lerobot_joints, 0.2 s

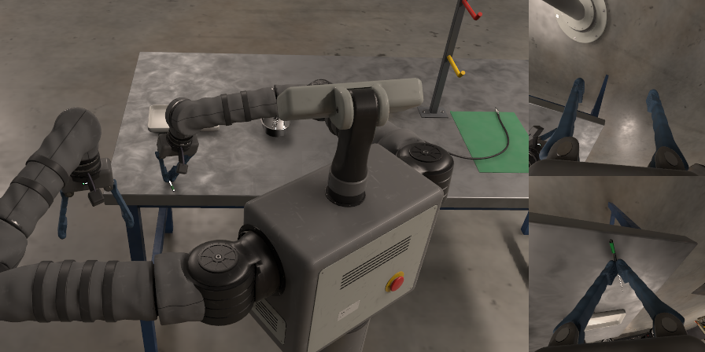R joints 85 13 -96 75 96 -83 105, 660 3 17, 31 7 -95, 23 96 15, 0. L joints 87 63 -70 120 146 -133 86, 430 300 177, 0 0 -100, 35 94 0, 124. Camera -491 585 1090, 60 -48 -64, -60 -80 4
{"right_j1.pos": 84.8, "right_j2.pos": 12.9, "right_j3.pos": -95.6, "right_j4.pos": 74.8, "right_j5.pos": 95.7, "right_j6.pos": -83.3, "right_j7.pos": 104.8, "right_grip.pos": 0, "left_j1.pos": 86.8, "left_j2.pos": 63.0, "left_j3.pos": -70.4, "left_j4.pos": 120.0, "left_j5.pos": 146.2, "left_j6.pos": -132.9, "left_j7.pos": 86.1, "left_grip.pos": 100}

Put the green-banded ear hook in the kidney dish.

{"right_j1.pos": 85.6, "right_j2.pos": 13.0, "right_j3.pos": -95.9, "right_j4.pos": 76.8, "right_j5.pos": 98.5, "right_j6.pos": -85.6, "right_j7.pos": 106.9, "right_grip.pos": 11, "left_j1.pos": 86.8, "left_j2.pos": 63.0, "left_j3.pos": -70.5, "left_j4.pos": 120.0, "left_j5.pos": 146.2, "left_j6.pos": -133.0, "left_j7.pos": 86.2, "left_grip.pos": 100}
